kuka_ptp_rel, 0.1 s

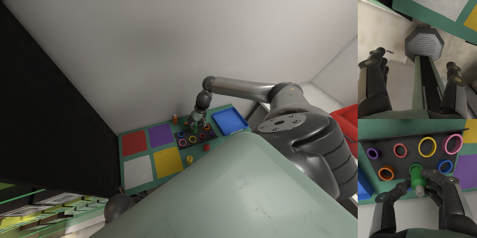R joints 34 65 -53 101 -74 -20 40, 426 -385 103, 3 8 -100, 27 96 8, 29, tips 0 -21 144, 23 15 145, 0 25 147, -23 15 145. L joints -15 31 -54 134 28 -101 123, 211 105 102, 0 0 -100, 0 -100 0, 126, tips 0 76 145, 23 -74 147, 0 -74 147, -23 -74 147. Torso joints 869. Base. Camera 108 -47 806, 48 -32 -82, -55 -83 0

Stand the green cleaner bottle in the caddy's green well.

R: PTP_REL {A1 -0.26, A2 -0.22, A3 -0.27, A4 -0.41, A5 0.60, A6 -0.20, A7 -0.40}
R: GRIP(13.8)
